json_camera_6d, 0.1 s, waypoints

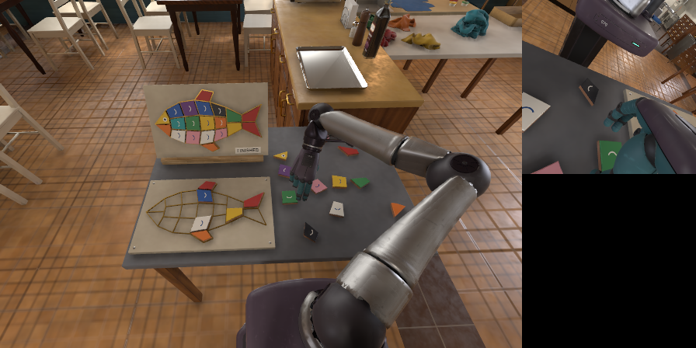R 146 47 775, -1 62 78, -37 73 -58, 60, tips 15 9 124, 24 84 126, 7 85 125, -10 40 66, -22 39 60. Base. Head -3 52. Camera 704, 0 -62 -79
{"arm": {"position": [0.146, 0.047, 0.775], "rotation": [0.929, 0.296, -0.222, -0.370, 0.726, -0.579], "gripper": 0.060, "thumb": [0.015, 0.009, 0.124], "index": [0.024, 0.084, 0.126], "middle": [0.007, 0.085, 0.125], "ring": [-0.010, 0.040, 0.066], "little": [-0.022, 0.039, 0.060]}, "base": [0.000, 0.000, 0.000], "head": [-0.049, 0.903]}

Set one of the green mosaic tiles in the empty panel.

{"arm": {"position": [0.241, 0.022, 0.796], "rotation": [0.796, 0.479, -0.371, -0.606, 0.626, -0.491], "gripper": 0.060, "thumb": [0.015, 0.009, 0.124], "index": [0.024, 0.084, 0.126], "middle": [0.007, 0.085, 0.125], "ring": [-0.010, 0.040, 0.065], "little": [-0.022, 0.039, 0.060]}, "base": [0.000, 0.000, 0.000], "head": [-0.052, 0.902]}
